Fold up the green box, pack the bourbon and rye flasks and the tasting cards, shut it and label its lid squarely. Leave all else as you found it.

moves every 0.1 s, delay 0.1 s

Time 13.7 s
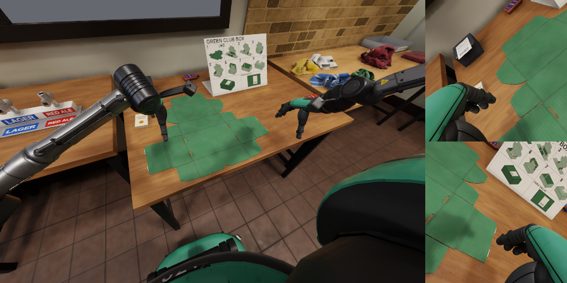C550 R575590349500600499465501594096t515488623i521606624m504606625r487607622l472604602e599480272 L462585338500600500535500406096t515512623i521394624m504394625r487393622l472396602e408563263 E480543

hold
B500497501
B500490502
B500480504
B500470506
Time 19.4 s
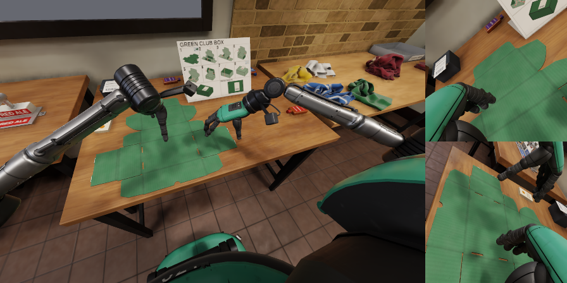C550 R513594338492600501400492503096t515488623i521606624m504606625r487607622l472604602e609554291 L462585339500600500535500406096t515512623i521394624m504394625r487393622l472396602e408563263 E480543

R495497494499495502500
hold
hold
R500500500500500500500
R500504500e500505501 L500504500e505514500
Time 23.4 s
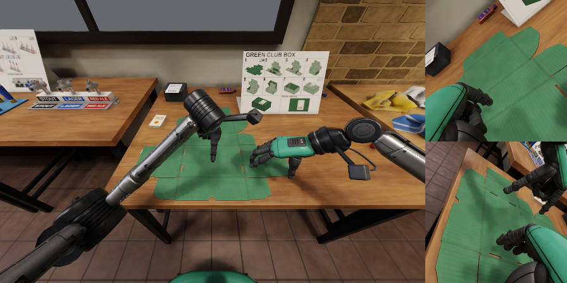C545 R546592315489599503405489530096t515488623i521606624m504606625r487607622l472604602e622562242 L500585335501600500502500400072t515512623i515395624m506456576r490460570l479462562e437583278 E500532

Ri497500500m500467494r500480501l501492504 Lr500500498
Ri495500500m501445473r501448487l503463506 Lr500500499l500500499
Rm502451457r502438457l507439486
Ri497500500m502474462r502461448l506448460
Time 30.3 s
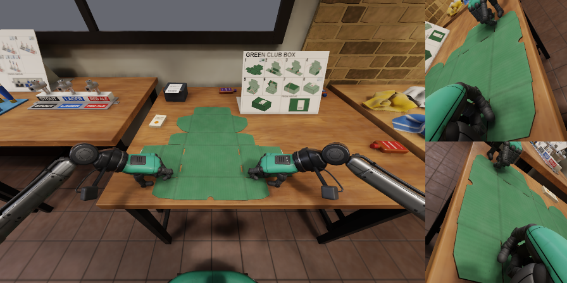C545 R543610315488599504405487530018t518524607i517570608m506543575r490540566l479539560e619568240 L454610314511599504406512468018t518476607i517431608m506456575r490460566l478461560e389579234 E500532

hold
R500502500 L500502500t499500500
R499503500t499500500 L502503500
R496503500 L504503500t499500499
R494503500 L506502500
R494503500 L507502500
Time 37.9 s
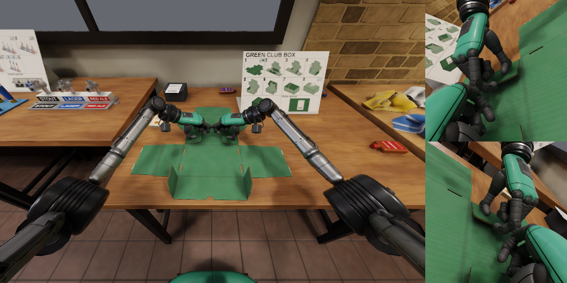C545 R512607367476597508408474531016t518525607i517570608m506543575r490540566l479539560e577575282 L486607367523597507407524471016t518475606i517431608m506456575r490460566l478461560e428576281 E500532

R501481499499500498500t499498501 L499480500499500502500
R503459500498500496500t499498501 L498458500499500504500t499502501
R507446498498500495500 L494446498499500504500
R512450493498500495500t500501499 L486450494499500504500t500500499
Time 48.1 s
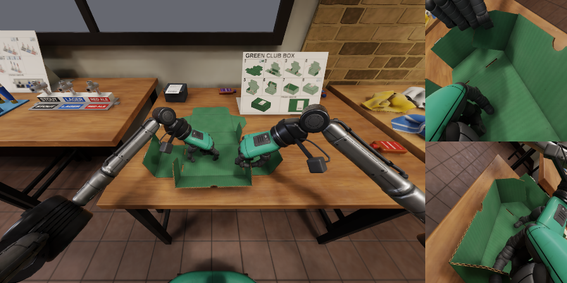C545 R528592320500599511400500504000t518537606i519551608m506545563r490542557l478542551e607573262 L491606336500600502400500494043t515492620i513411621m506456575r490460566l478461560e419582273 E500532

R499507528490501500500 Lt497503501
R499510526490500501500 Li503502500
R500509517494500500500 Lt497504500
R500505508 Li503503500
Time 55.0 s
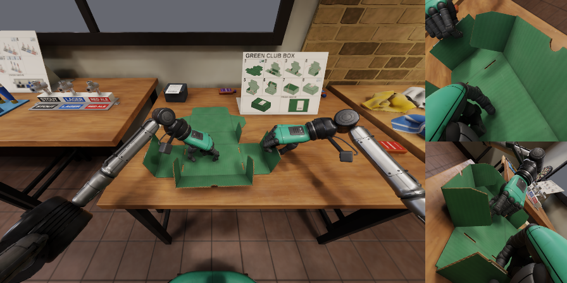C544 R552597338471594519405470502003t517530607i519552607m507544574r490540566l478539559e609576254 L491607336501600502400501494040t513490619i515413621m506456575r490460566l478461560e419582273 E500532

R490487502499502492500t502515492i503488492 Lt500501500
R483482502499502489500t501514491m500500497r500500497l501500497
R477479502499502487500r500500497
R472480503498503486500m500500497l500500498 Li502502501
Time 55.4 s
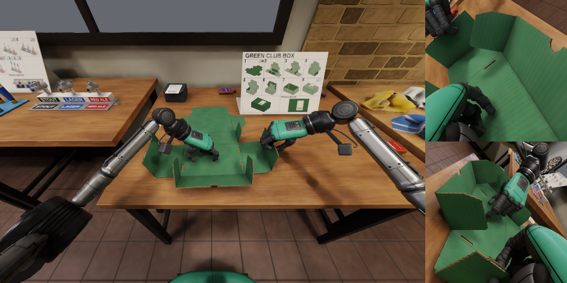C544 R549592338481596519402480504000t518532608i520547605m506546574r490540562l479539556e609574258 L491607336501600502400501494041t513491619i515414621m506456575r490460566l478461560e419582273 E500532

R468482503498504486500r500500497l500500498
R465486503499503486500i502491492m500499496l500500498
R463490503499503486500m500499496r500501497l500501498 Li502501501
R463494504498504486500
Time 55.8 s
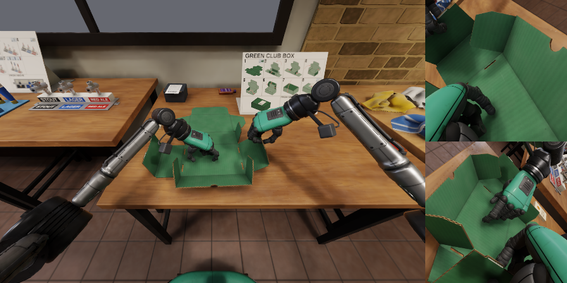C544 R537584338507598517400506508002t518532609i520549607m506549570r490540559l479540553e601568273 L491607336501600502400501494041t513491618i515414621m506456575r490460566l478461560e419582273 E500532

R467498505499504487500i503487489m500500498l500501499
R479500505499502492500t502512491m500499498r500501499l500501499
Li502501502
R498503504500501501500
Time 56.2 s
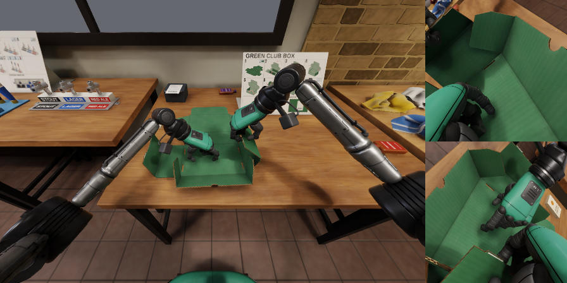C544 R527582338524596515403522511001t517533607i519551608m506548567r490541557l478541552e593565281 L491607336501600502400502494040t513490618i515413621m506456575r490460566l478461560e419582273 E500532

Ri503486489m500499498r499501499
hold
Rt502508494 Lt501501501
Rt502505501i500495501m500500503r500500501 Li503500501
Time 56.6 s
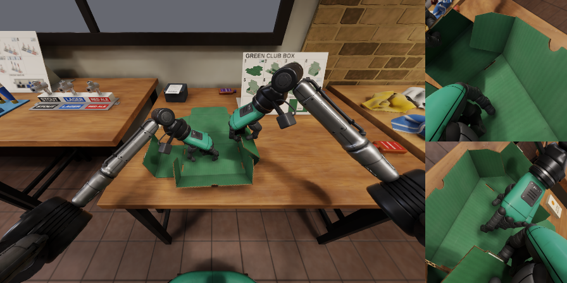C544 R526582338523596516403522511001t517533607i519551608m506547565r490542556l478541551e593566281 L491607336502600502400502494040t513490618i515414621m506456575r490460566l478461560e419582273 E500532

Rt502491513i498513516m499499525r501494511l502496504
Rt500473518i497538519m498523552r499504546l504494526
Rt493463512i499547511m497548552r496543563l500514550 Lt500502501
Rt495470503i503532500m499558530r496562549l491553549 Li502500501
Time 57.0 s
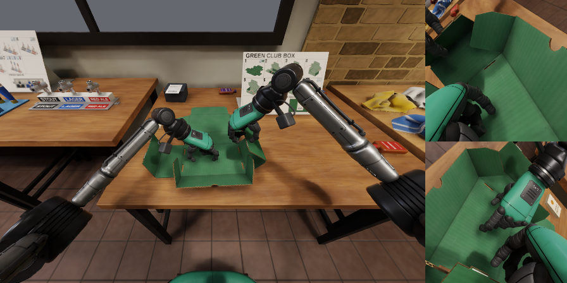C545 R526582338523596516403521512038t518514624i516579628m505555608r490538589l482534569e593566280 L491607336501600502400502494040t514490619i515413621m506456575r490460566l478461560e419582273 E500532

Rt499482498i502516497m500538508r498554518l489564523 Lt499502501
Rt502491498i504509497m500517500r501525500l495544499 Lt498502500
Rt502495499r501513498l499520493
Rm500502500 Lt498503500i502499500
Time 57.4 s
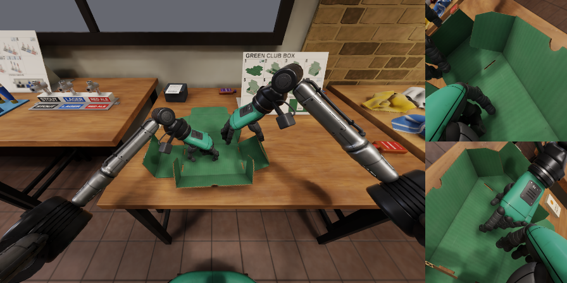C545 R526582338523596515403521512096t515489623i521602625m504605625r487602622l472600604e593566280 L491607336501600502400502494040t513490619i515413621m506456575r490460566l478461560e419582273 E500532

Rr500505499 Lt499503500
Ri500504499l500502499 Li502499501
Rl500501500
Rt500507501i500499500m500498500r500498500l500499500 L499511498t500501500i501502497
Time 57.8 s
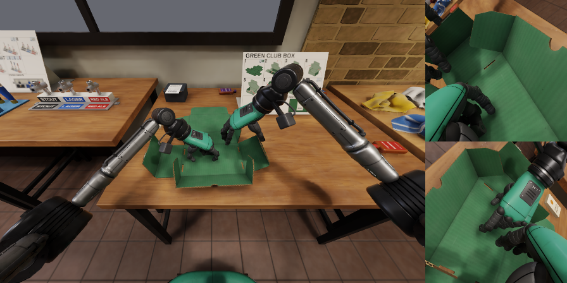C545 R526582338522596515403521512096t515487623i521604625m504606625r487607621l472604602e593566280 L491607336501600502400501494041t513491618i515413620m506456575r490460566l478461560e419582273 E500532

Rt500513502i500492501m500492500r500492500l501495503 L499497499498499502500t502496493i501507489
Rt500516501i500487501m500488500r500488500l500491504 L500479501498497502500t503490489i501512488
R493498501497499503500t499512500i500488500m500488500r500488500l500489505 L498463506501496500500t503490490i500511492
R484496500495497507500t499500500i500495500m500494500r500494500l500496502 L494459510502496500500t502491495i501508497
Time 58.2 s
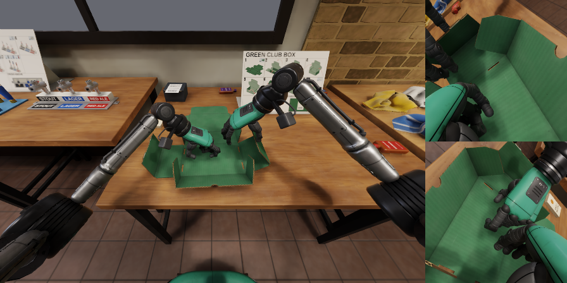C545 R526582338522596515403521512078t516502625i521593626m504596625r487597621l472596607e593566279 L491601336500600500400500491028t515483610i516423609m506456575r490460566l478461560e419581273 E500532

R479496499494496509500t500503501i500502500m500502500 L486467517503498500500t501495497i501507497m500500499r500500499l500500499
R479498500494496509500 L480475524505500501500t500501500i500502500r500500499l501500500
R479501501493497509500t500509500i500498500m500499500r500499500l500499500 L477480528506501501500t500499500r500499500
R479505501494497508500t500507500r500496500l500497501 L477481529506501501500t500501500i500502500r500499500
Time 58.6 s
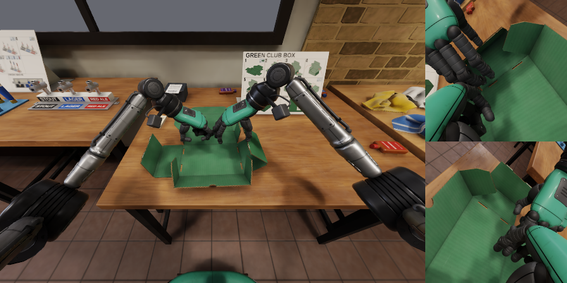C545 R517581338509599507401509505074t515505625i521593626m504596625r487593622l472593608e588567282 L484588344499600506401500488020t516478606i517430607m506456574r490460566l479461559e418575279 E500532

R482514500495497507500 L477486530506501501500t501492498i502509497m500500498r500500498l500500498
R486524500497498505500t500497500i500500499r500498500l500498501 L478493532507501501500t501499500i500499500m500500501r500501500l499500500
R491531500t500496499i500498500m500495500r500498500 L480503534508501501500l500500501
R494532499499500501500i500498500 L482511535507500501500t500503501r500500501
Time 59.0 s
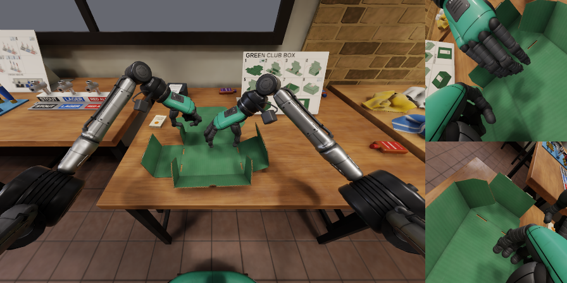C545 R510588338500600500400500501067t515508625i521589625m504592625r487589621l472591609e583570282 L474583358498599516401500490015t517475606i518433607m506456574r490460565l478461559e418568283 E500532

R495532499t500502500i500496500m500499500 L484515535507500501500
R496531499t500499500i500499500m500498500 L485515534507501500500
R498521499t500499500m500499500 L491511522505501500500
L496505508
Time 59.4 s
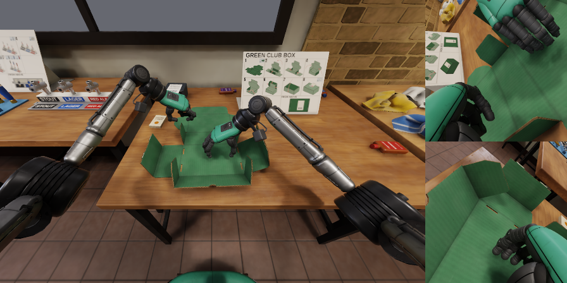C545 R508602337500600499400500501066t515507624i521587625m504588625r487588621l472590609e582576279 L467589373498597525400500491019t517477606i517429608m506456575r490460566l479461560e422564286 E500532

hold
hold
R500500500 L501500499
hold
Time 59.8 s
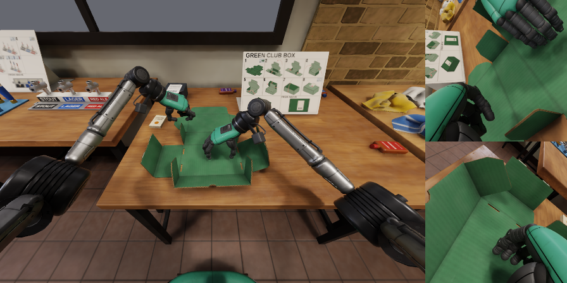C545 R508602337500600500400500501066t515506624i521587625m504588625r487588621l472590609e582576279 L467589374498597526400500491019t517477606i517429608m506456575r490460566l479461560e422564286 E500532

hold
L501500500
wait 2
L500500500
hold
R500501499 L500504500t500495500i500505500
R499505499501500500500 L499512500
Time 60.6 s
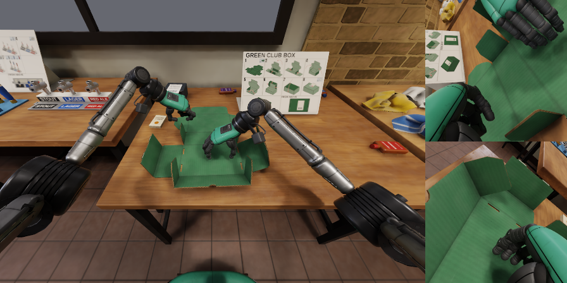C545 R508602337500600500400500501066t515506624i521587625m504588625r487588621l472590609e582576279 L467590374498597526400500491018t517476607i517431608m506456575r490460566l479461560e422565286 E500532

R498509499 L498519500i500505500
R499512500 L497522501i500505500
R500513500 L498518501t500499500i500505500
R500515500 Lt501498500i501505500
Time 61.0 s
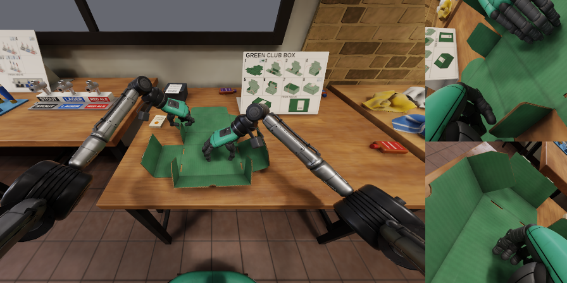C545 R507606337499600501400499501066t515506624i521587625m504587625r487588621l472590609e582578278 L466598374498597526400500491010t517472607i518437608m506456574r490460566l479461560e422567285 E500532

R501518499t500501500 Lt501497500i501505500
Lt500496500i501505500
R502518500i500502500 Lt500496500i501505500
Rt500503501 Lt500496500i500505500
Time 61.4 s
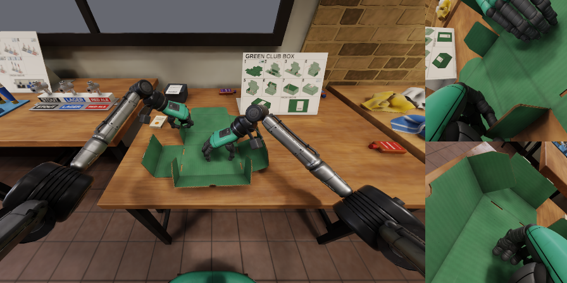C544 R507606338499600502400499501066t515504624i521586625m504586625r487588621l472590609e582578279 L466599374498597526400500491003t518467607i519443608m506456575r490460566l479461560e422568286 E500532

Rt500503501m500502501 Lt500497500i500505500
Ri500503500 Lt500497500i500504500
Rt500504501 Lt500497500
Lt500496499
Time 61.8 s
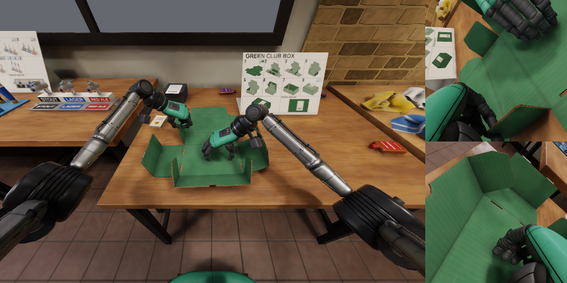C544 R507606338500600502400500501066t515505624i521586625m504586625r487588621l472590609e582578279 L466598374498597526400500491000t518464607i519447609m506456574r490460566l479461560e422568286 E500532

Rm500503501 Lt500498498i501503498m500500499
Lt501492495i502510494m500500497r500500498l500500498
Rt500504500i500504500 L500500501501500500500t502487491i503515489r500500497
Rt500505500i500504501 L500495496503500500500t502485490i503516488m500500497r500500497l501500497
L500492492505500501500t502484490i503517488m500500497r500500497
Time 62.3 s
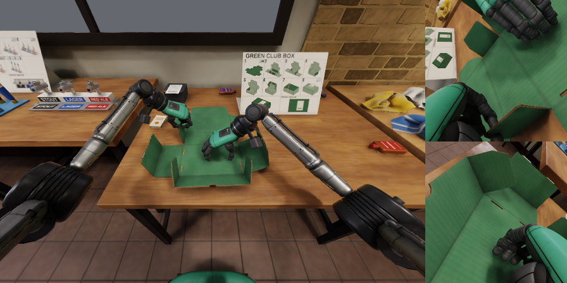C544 R507606338500600501400500501066t515505624i521587625m504587625r487588621l472590609e582578279 L467598374498596527400500491000t518463606i520448608m506456572r490460564l479461558e421569284 E500532

L500492490505500501500m500500497r500500497l501499497
R501518500499501499500i500503500m499502501 L501492488506500500500m500500497r500500497
L501492484507500500500m500500497r500500497l500500498
Rt501504500 L501492480508500501500i504516487m500500497r500499497l500500498
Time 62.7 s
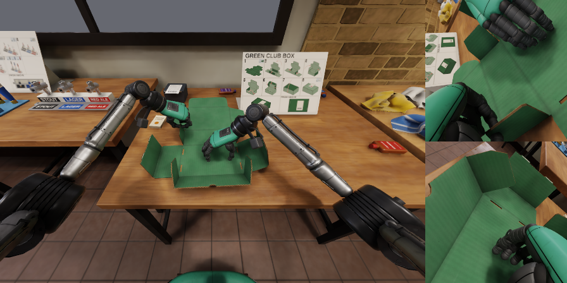C544 R507606338499600501400499501066t515506624i522587626m505588625r487588621l472590609e582578278 L467594370497594535400500491000t518462606i519449609m506456568r490460561l479460555e417572280 E500532

L502494477509500501500
L502498476509499501500m500500497r500499498l500499498
Rt501504501 L501502475509499501500
Ri498503500m499501502 L501507475509500501500
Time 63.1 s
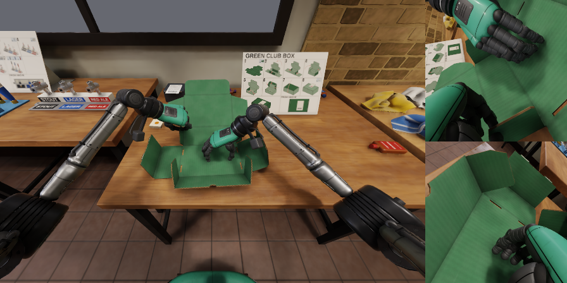C544 R507606338499600501400499501066t515506624i522587626m504588625r487588621l472590609e582578278 L468591360495587550400500491000t518462606i519449609m506456564r491459557l479459552e407578269 E500532

Ri498503499m499500501 L501511475509500501500m500499499r499499499l500499499
L500514478508500501500
Rt501503501i500503500 L500515482507500501500
Rt501507500i501498500m499499500 L500514488505500501500r500498499
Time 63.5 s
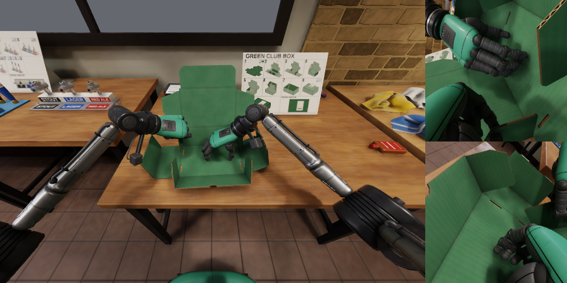C544 R507606338500600502400500501068t514505624i520590625m504587625r487588621l472590609e582578279 L469593350495579562400500491000t517463606i519449608m506455563r490458556l478458551e401582258 E500532

Rt501512500i501494501m500497501
Rt501518499i500490500m500496500 L499507501
Rt502520499i500489501m500495501 L499506502499500500500
Rt501519499i500490500m499495500
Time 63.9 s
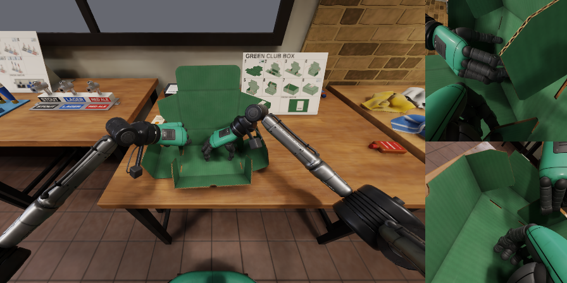C544 R507606338500600502400500502068t515506624i521590625m505587625r487588621l472590609e582578279 L469594348494576565400500491000t517463606i519449608m506455563r490457556l478458551e399582255 E500532

Rt501515499i500492500m499496500
Rt501508500i500494500m500498500 L499506503
Rt501503500i500495500m500501500 L499507503
Rt501500501i500496501 L499508503
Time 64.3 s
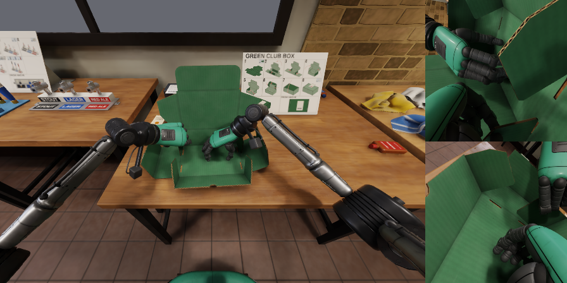C544 R507606338500600502400500502058t515512624i521588625m504584625r487588621l472590609e582578279 L469594348495576565400500492000t517463606i519449608m506455563r490457556l478458551e399582255 E500532

R502518500t501499501i500497501 L499509503
Rt501498501m500502501
Rt501497501i501499500 L499509504
Rt501497500 L499509504
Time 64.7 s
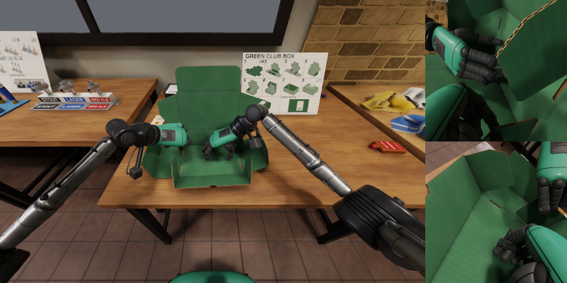C544 R507606338499600502400499502059t514512624i520587626m504586625r487588621l472590609e582578279 L469595348495576565400501492000t517463606i519449608m506455563r490457556l478458551e399583255 E500532

Rm500501500
Rt501496500 L499509504
hold
hold
R501496495500498501500t501503500i500497500m500497500r500491500l500492500e507498498
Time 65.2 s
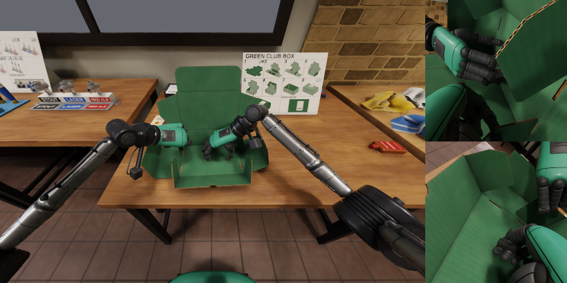C544 R507606338499600502400499502060t514511624i521587625m504586625r487588621l472590609e582578279 L469595347495576565400501492000t517463606i519449607m506455563r490457556l478458551e399583255 E500532

R499473489502497502500t501513500i500492500m500494500l500491500 L499510504
R495454483505498504500t502524497i500487499m500491499
R493454474506498503500t502531493i500483498m500489499r500496500l500497500
R494473471504498502500t499494501i500499500m500499501l500498500 L499505500
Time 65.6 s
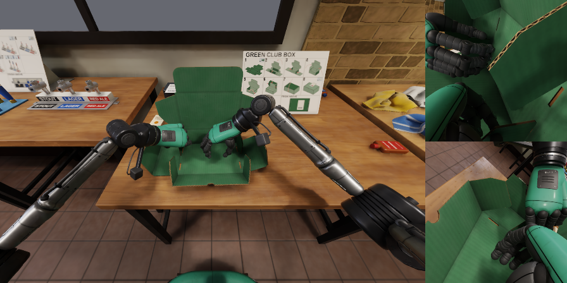C545 R505591330496600508400496498025t516534621i521573624m504576624r487579622l472580609e587575277 L469596347495576564400500491000t517463606i519449608m506455563r490457556l478458551e399583253 E500532

R497491483t499485503i500502501m500499501r500497500l500497500 L499506501
Rt499482503i500505501m500501500r500499500l500499500 L499507501
Rt500493501 L499508501
Rl500501500 L499509501
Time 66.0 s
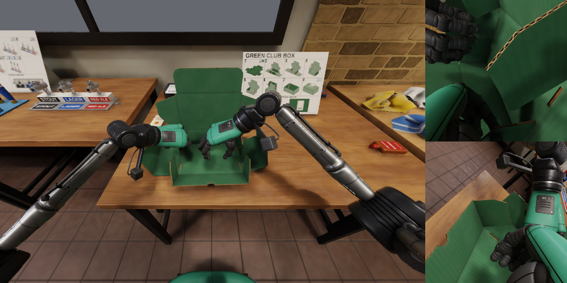C545 R504588325495599509400495497041t515519624i521575625m504576625r488576622l472578609e588576276 L469596347495576565400500491000t517463606i519449607m506455563r490457556l478458551e399583254 E500532

hold
R500500501m500501501 L499509501
R497500480502499500500
R491501443504498501500
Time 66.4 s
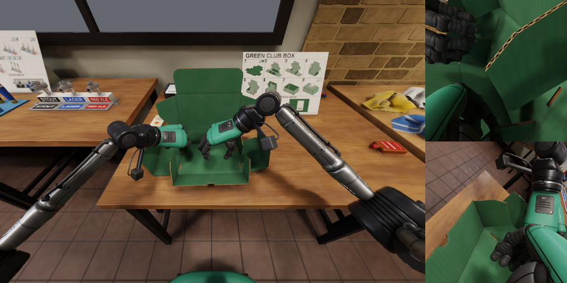C545 R504588322494599510400495497044t515518625i521576625m504577625r487576622l472579609e589576275 L469597347495576565400501492000t517463606i519449607m506455563r490457556l478458551e399583253 E500532

R488507427505498502500
R490515438505498501500
R494525465503498501500 L499509501
R497534493
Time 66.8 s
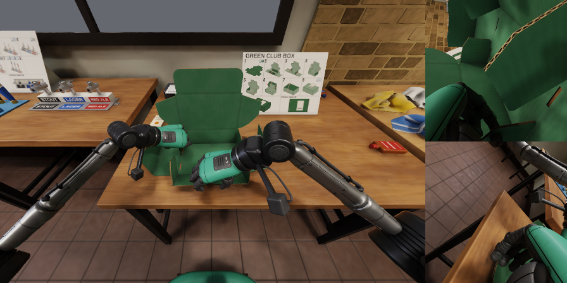C544 R500594298492598517400493493044t515518625i521576625m504577626r487576622l472579609e596582263 L469597348495576565400501491000t517463606i519449607m506455563r490457556l478458551e399583254 E500532

R498529514
R499512525r500501500
R499496530 L501509499
R499486530 L503509498
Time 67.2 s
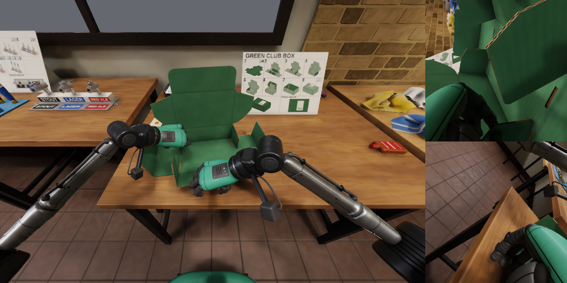C544 R499600302491598517401492492044t515518625i521576625m504577626r490566618l472579609e596583262 L468597349494576565400500491000t516464606i519449608m506455563r490457556l478458551e399583254 E500532

R499483527r497512503
R500484523r499504501 L502508498t504482490
R500490518r500501501
Rr500499500 L502509498
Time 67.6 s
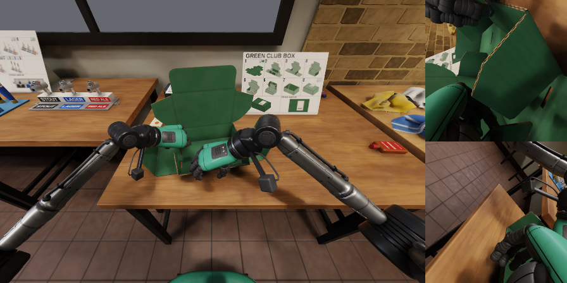C544 R499592312491598517401492492043t515518625i521576625m505576625r487578622l472579609e592580270 L469598348494576565400500491000t516464606i519450608m506455563r490457556l478458551e400583254 E500532

Rm498501501
hold
Rm497501502
R504499501t500494500i500506500m497507502r500506500l500505500
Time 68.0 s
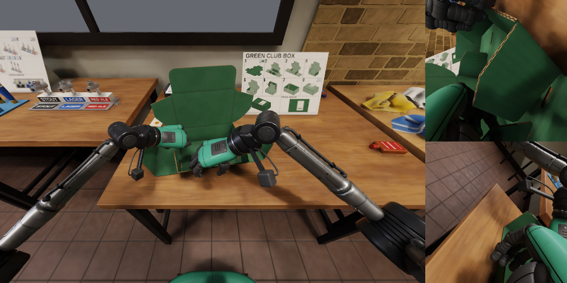C544 R498592312491598517401492492043t515518625i521576625m505576625r487577621l472579609e591580270 L469598348494576565400500491000t516464606i519450608m506455563r490457556l478458551e400583254 E500532

R507493495t500489500i500512500m497515501r500511500l500511500
R509489493499505499500t500484500i500516500m498519500r500515500l501511499
R510489496498511500500t500483500i500517500m499523498r500516500l501510497
R510493501497516500500t500483499i500516500m501516499r500517500l500510496
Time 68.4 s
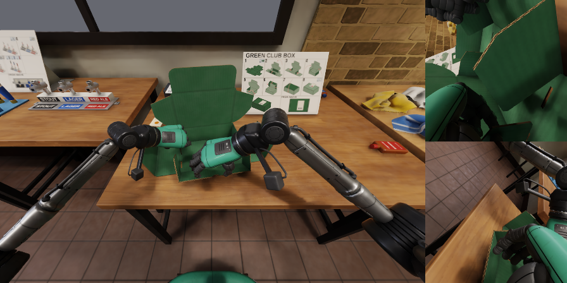C545 R502588309493598516400493500080t515501625i521594626m502598626r487593622l473591609e595579268 L469597348494576565400500491000t516464606i519450608m506455563r490457556l478458551e400583253 E500532

R508496506497518500500t500487498i500512498m502509499r500510500l500509496
R506498509497519500500i500506499r500507500l500507497 Lt505482490i503515489
R506500511497519500500r500504500l499507496
R507500510497519501500
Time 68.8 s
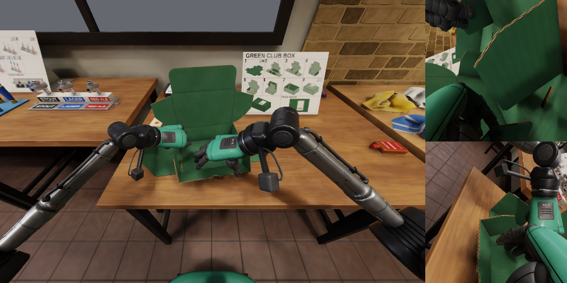C545 R505587312497599513404493528096t515488623i521606624m503607625r487606622l473600604e596579267 L469597348494576565400500491000t517464606i519450608m506455563r490457556l478458551e400583253 E500532

R507499510497519501500
R506499510497519500500
R506500510497519500500
R506500510497519500500
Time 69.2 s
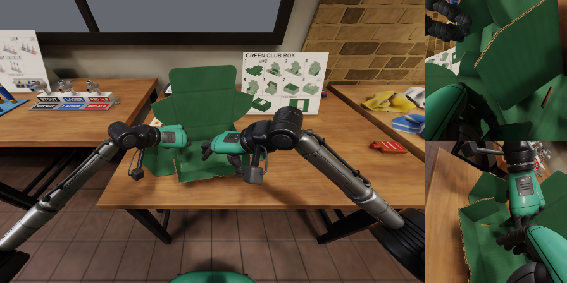C545 R508586316499600510414494551096t515488623i521606624m504607625r487607622l473601604e596580267 L469597348494576565400500491000t517464606i520450608m506455563r490457556l478458551e400583253 E500532

R506500510497518500500
R506500510498518500500
R506500510498519500500
R507499510497519500500
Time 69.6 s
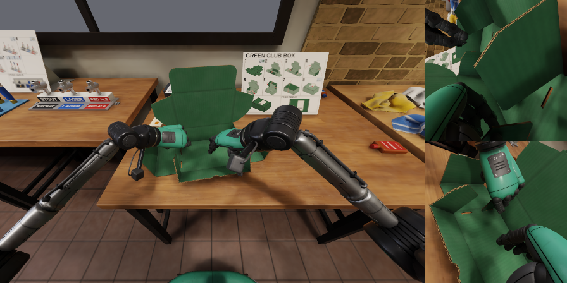C545 R511586320500600506435496575096t515488623i521606624m504607625r487607622l473601604e593580268 L469597348494576565400500491000t517464606i520450608m506455563r490457556l478458551e400583253 E500532

R507499510497519501500
R506499510497519501500
R506500510497519500500
R505508508498514500500
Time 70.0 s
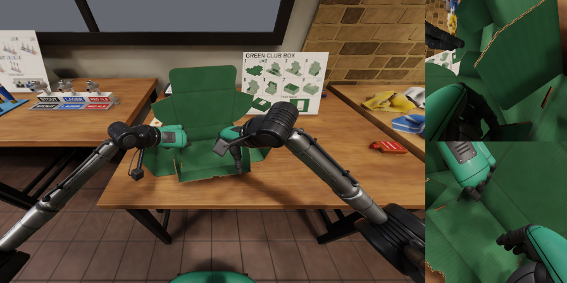C545 R513586324500600501459499591096t515488623i521606624m504607625r487607622l473601604e590581270 L469597348494576565400500491000t517464606i520450608m506455563r490457556l478458551e400583253 E500532

R503524504499507500500
R500534504498502499500
R499534507495500498500
R498527509493499497500
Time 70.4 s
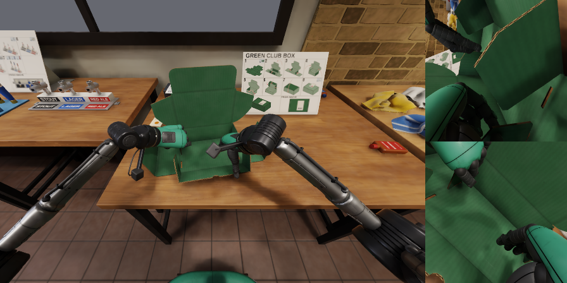C545 R514596326501600498465502594096t515488623i521606624m504607625r487607622l473601604e590583268 L469597348494576565400500491000t517464606i520450608m506455563r490457556l478458551e399583253 E500532

R497520509492499497500
R498514508493500497500
R499513506495500498500t500508503
R499511504t501511504
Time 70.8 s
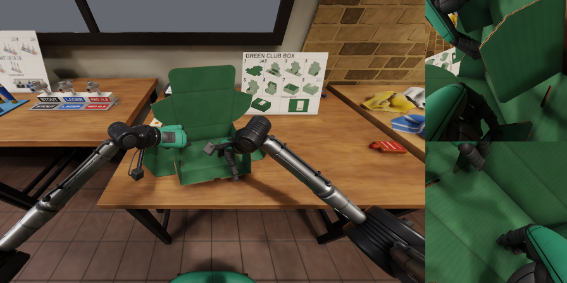C544 R513604328505599487465514592096t514479620i521606624m503606625r487607622l473601604e586584270 L468598348494576565400500491000t517464606i520450608m506455563r490457556l478458551e400583254 E500532

R500510503498500499500t501515505m501501501 Lt505482489i503514489
R500510502t501518507 L502510499
Rt501520507m501502502
Rt501522507
